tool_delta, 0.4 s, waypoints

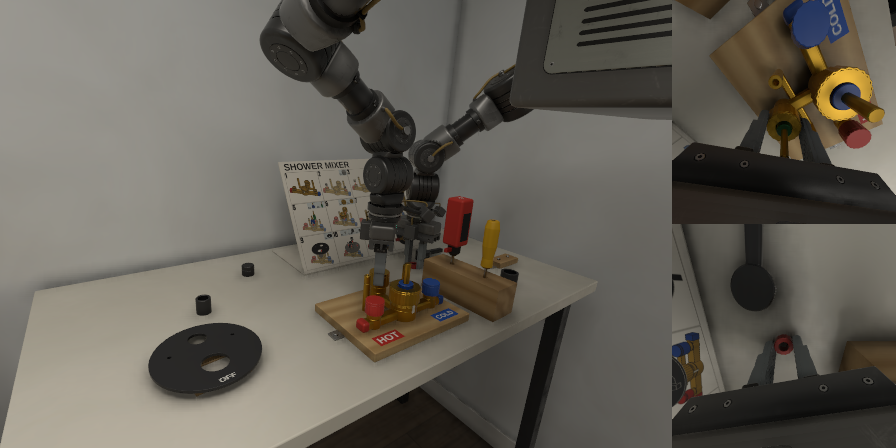R 227 370 905, 0 100 0, 76 0 -65, 25. L 104 311 687, 0 100 0, -18 0 -98, 42. Base. Camera 386, 1 29 96, 100 -4 0

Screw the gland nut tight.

R500500500500500500495 L500500500500500501515 B500500500
